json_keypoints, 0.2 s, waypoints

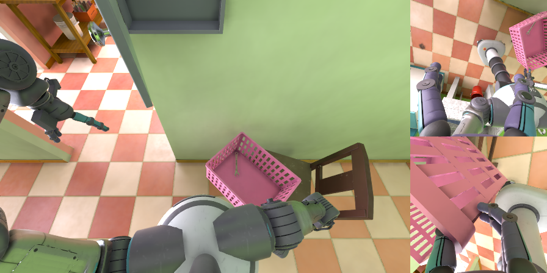R 8 -293 687, 43 -13 -89, -86 23 -45, 0, tips 0 -6 94, 8 4 96, -8 5 96. L 283 212 1282, 0 0 -100, 0 -100 0, 83, tips 0 50 96, 8 -49 97, -8 -49 97. Camera 45 -14 1591, 48 -10 -87, -21 -98 0
{"right": {"points": [-43.9, -277.3, 793.8, 16.3, -295.0, 691.1, -0.9, -290.3, 682.1], "thumb": [0.0, -6.2, 94.1], "index": [7.6, 4.1, 95.6], "middle": [-7.6, 5.5, 96.1]}, "left": {"points": [283.4, 211.8, 1401.9, 283.5, 160.2, 1281.9, 283.4, 263.4, 1281.9], "thumb": [0.0, 50.0, 96.0], "index": [7.6, -49.3, 96.7], "middle": [-7.6, -49.3, 96.7]}}

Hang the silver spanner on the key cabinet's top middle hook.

{"right": {"points": [-61.9, -285.5, 792.7, -0.1, -309.2, 692.1, -16.5, -302.9, 682.5], "thumb": [0.0, 21.7, 66.7], "index": [7.6, -22.4, 75.5], "middle": [-7.6, -22.5, 74.2]}, "left": {"points": [283.6, 212.0, 1401.5, 283.8, 160.4, 1281.5, 283.7, 263.6, 1281.5]}}
